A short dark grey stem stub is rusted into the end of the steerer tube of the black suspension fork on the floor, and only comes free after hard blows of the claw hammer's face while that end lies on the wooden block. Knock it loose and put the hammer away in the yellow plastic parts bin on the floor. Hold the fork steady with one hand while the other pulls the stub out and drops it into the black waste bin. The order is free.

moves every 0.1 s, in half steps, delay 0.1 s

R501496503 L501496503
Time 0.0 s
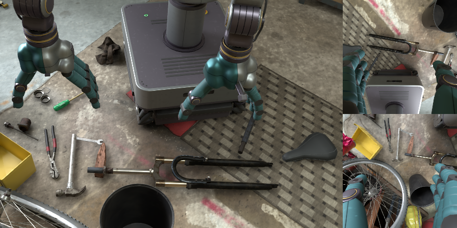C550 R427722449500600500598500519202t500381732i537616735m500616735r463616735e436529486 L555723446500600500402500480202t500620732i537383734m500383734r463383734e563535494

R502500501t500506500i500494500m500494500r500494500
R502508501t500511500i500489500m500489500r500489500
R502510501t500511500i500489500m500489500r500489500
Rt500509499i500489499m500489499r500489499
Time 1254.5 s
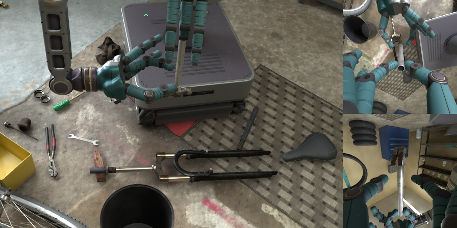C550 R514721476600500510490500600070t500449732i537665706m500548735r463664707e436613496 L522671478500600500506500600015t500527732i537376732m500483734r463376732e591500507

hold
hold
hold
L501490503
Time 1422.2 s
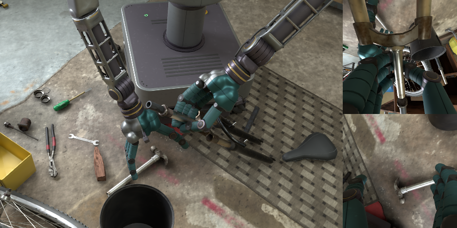C550 R512820463543587475412533465202t500380732i537617734m500618734r463617735e442642515 L530751451439574470534490406000t500510731i537494735m500488735r463499732e643600512

R585484530506496490500
R570486524506496492500
R553488519505496493500
R538488513
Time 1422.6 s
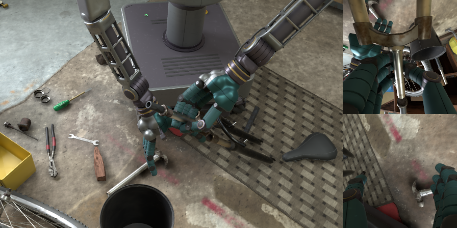C550 R529818468549585480416541465202t500380732i537617734m500616734r463617735e449642511 L530751451439574470534490406000t500510731i537494735m500488735r463499732e643599512

R520490508
hold
hold
hold
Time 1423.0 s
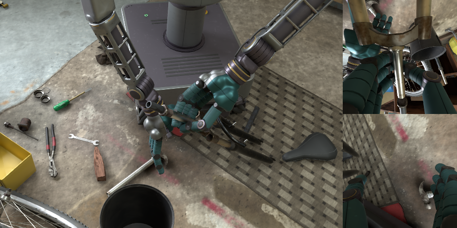C550 R534817470550584482417542465202t500380732i537617734m500616734r463617735e451641509 L530751451439574470534490407000t500510731i537494735m500488735r463499732e643599512

hold
R499500502
R498504504
R500508504
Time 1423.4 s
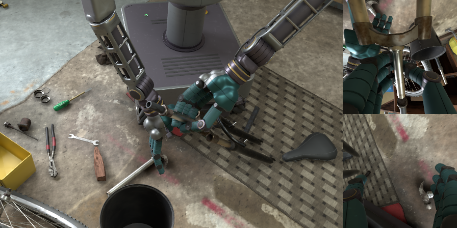C550 R534817470551584482417543464202t500380732i537617734m500616734r463617735e452641509 L530751451439574470534490407000t500510731i537494735m500488735r463499732e643599512

R499508502500500500500
R498508504
R498508504
R498508504
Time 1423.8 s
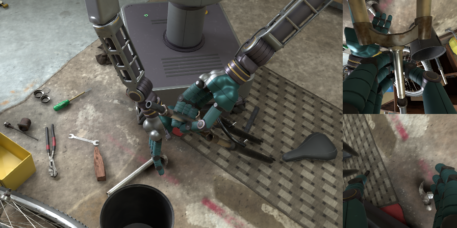C550 R534819470552584482417543464202t500380732i537617734m500616734r463617735e456642508 L530751451439574470534490407000t500510731i537494735m500488735r463499732e643599512

R500508504
R498508504
R498508504
R498508504
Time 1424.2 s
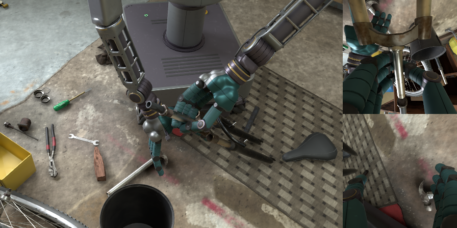C550 R534822471552584482417543464202t500380732i537617734m500616734r463617735e459643508 L530751451439574470534490407000t500510731i537494735m500488735r463499732e643599512

R498508504e527508498
R498508504e529508499
R499508502e527508498
R497508503e521508502
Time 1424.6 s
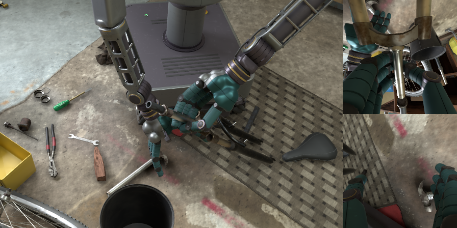C550 R534824471552584482417544464202t500380732i537617734m500616734r463617735e463645508 L530751451439574470534490407000t500510731i537494735m500488735r463499732e643599512

R494504504
R494500508
R492500510
R493500512
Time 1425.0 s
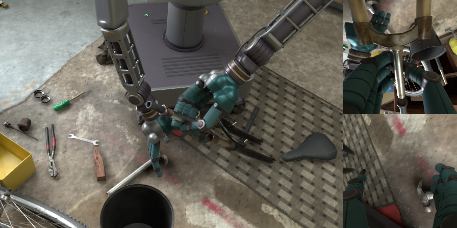C550 R533826472551584482417543464202t500380732i537617734m500616734r463617735e464646508 L530751451439574470534490407000t500510731i537494735m500488735r463499732e643599512

R494500510
R493500512502502501500
R494500515e508500497
R494502515502502501500r500503499e510502497
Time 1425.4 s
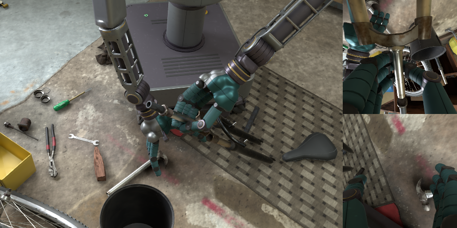C550 R531826473551584482417542464202t500380732i537617734m500616734r463615735e463646510 L530751451439574470534490407000t500510731i537494735m500488735r463499732e643599512

R492502514e508504501
R490502513502502501500e505504504
R490500513r500504498e503502503
R492500514r500505498e504504502
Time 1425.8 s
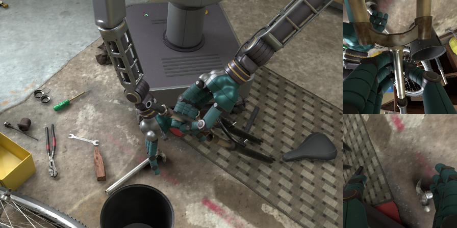C550 R530827475550585482417542464202t500380732i537617734m500616734r463614736e462646510 L530751451439574470534490407000t500510731i537494735m500488735r463499732e643599512

R492502514504502502500e506504502
R490502513r500505498e506504502
R491500511r500505498
R490500513r500505498
